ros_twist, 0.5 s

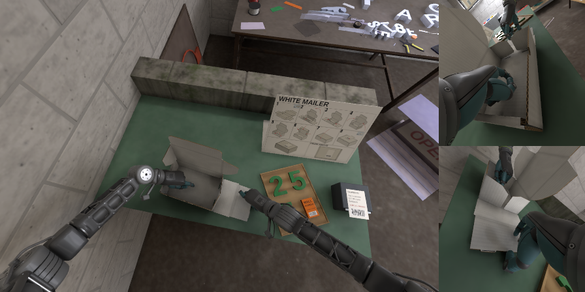R 324 -145 863, 13 11 -99, 74 65 17, 25, tips 16 19 107, 17 74 108, 6 44 74, -10 40 66. L 422 161 871, 0 -1 -100, -8 100 -1, 0, tips 33 -78 95, 28 -108 122, 5 -40 64, -10 -38 59. Base. Head -5 66. Camera 219 -6 1738, 41 -4 -91, -9 -100 0

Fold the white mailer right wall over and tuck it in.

right_twist: {linear: {x: 0.005, y: 0.013, z: 0.045}, angular: {x: 0.00, y: 0.02, z: 0.01}}
right_gripper: {position: 0.021}
right_thumb: {thumb_x: 0.000, thumb_y: 0.000, thumb_z: 0.000}
right_index: {index_x: 0.000, index_y: 0.000, index_z: 0.000}
right_middle: {middle_x: 0.000, middle_y: 0.000, middle_z: 0.000}
right_ring: {ring_x: 0.000, ring_y: 0.000, ring_z: 0.000}
left_twist: {linear: {x: 0.000, y: 0.000, z: 0.000}, angular: {x: 0.00, y: 0.00, z: 0.00}}
left_gripper: {position: 0.000}
left_thumb: {thumb_x: 0.000, thumb_y: 0.000, thumb_z: 0.000}
left_index: {index_x: 0.000, index_y: -0.002, index_z: 0.000}
left_middle: {middle_x: 0.000, middle_y: 0.000, middle_z: 0.000}
left_ring: {ring_x: 0.000, ring_y: 0.000, ring_z: 0.000}
cmd_vel: {linear: {x: 0.000, y: 0.000}, angular: {z: 0.000}}
head: {pan: 0.00, tilt: 0.00}
